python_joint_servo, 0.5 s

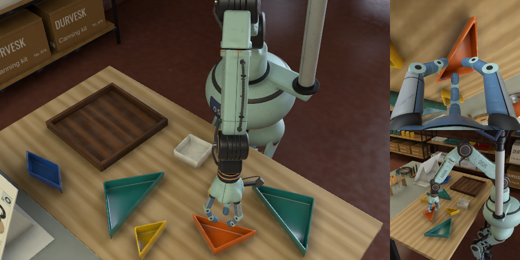R joints -32 36 104 -13 24 20, 438 282 70, 15 7 -99, 91 37 16, 31, tips 0 -24 146, 20 12 147, -20 12 147. Torso joints 273. Base. Camera 1063 696 1130, -55 -46 -70, -64 77 1
arm.servo_j([-0.556, 0.628, 1.817, -0.222, 0.424, 0.354])
arm.gripper.move(0.031)
arm.move_thumb(0.000, -0.024, 0.146)
arm.move_index(0.020, 0.012, 0.147)
arm.move_middle(-0.020, 0.012, 0.147)
torso.move(0.273)
base.move(0.000, 0.000, 0.000)

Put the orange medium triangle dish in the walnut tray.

arm.servo_j([-0.553, 0.700, 1.820, -0.288, 0.341, 0.418])
arm.gripper.move(0.013)
arm.move_thumb(0.000, -0.015, 0.146)
arm.move_index(0.012, 0.007, 0.147)
arm.move_middle(-0.012, 0.007, 0.147)
